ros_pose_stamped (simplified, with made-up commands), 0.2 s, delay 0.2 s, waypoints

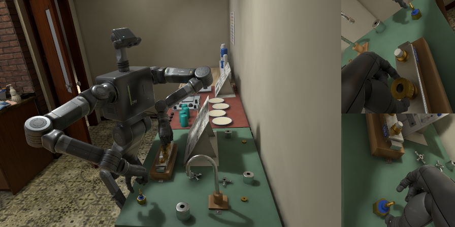R 313 -340 87, 0 0 -100, 19 98 0, 31, tips 15 15 124, 15 78 125, 6 43 74, -10 40 66, -21 39 60. L 236 -36 108, 1 1 -100, -64 76 0, 22, tips 14 -21 124, 15 -72 125, 6 -45 62, -10 -43 55, -22 -42 51. Base. Camera 979 -911 747, -57 74 -36, 81 57 -11
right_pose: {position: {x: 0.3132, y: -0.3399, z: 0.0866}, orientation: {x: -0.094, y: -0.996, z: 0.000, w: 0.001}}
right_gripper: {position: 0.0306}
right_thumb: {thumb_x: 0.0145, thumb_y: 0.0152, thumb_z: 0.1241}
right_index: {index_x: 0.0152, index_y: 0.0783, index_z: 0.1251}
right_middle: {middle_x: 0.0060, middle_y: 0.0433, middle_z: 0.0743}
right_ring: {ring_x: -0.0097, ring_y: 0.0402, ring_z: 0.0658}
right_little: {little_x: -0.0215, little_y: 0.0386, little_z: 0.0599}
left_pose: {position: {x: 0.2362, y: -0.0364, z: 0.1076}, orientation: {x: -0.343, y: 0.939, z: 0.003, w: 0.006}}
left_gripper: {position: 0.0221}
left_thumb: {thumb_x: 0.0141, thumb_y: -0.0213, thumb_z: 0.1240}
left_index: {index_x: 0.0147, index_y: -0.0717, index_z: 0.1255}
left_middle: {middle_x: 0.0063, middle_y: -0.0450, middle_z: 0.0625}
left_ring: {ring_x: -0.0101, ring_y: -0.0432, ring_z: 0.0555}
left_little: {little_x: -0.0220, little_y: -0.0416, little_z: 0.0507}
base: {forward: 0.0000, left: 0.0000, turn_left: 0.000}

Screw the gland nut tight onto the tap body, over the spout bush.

right_pose: {position: {x: 0.3131, y: -0.3401, z: 0.0864}, orientation: {x: -0.094, y: -0.996, z: 0.000, w: 0.001}}
right_gripper: {position: 0.0316}
right_thumb: {thumb_x: 0.0146, thumb_y: 0.0150, thumb_z: 0.1241}
right_index: {index_x: 0.0144, index_y: 0.0788, index_z: 0.1251}
right_middle: {middle_x: 0.0060, middle_y: 0.0434, middle_z: 0.0738}
right_ring: {ring_x: -0.0098, ring_y: 0.0402, ring_z: 0.0655}
right_little: {little_x: -0.0213, little_y: 0.0386, little_z: 0.0599}
left_pose: {position: {x: 0.2338, y: -0.0364, z: 0.1079}, orientation: {x: -0.573, y: 0.819, z: 0.000, w: -0.001}}
left_gripper: {position: 0.0261}
left_thumb: {thumb_x: 0.0139, thumb_y: -0.0184, thumb_z: 0.1241}
left_index: {index_x: 0.0155, index_y: -0.0748, index_z: 0.1257}
left_middle: {middle_x: 0.0063, middle_y: -0.0448, middle_z: 0.0631}
left_ring: {ring_x: -0.0102, ring_y: -0.0435, ring_z: 0.0553}
left_little: {little_x: -0.0213, little_y: -0.0406, little_z: 0.0514}
base: {forward: 0.0000, left: 0.0001, turn_left: 0.001}
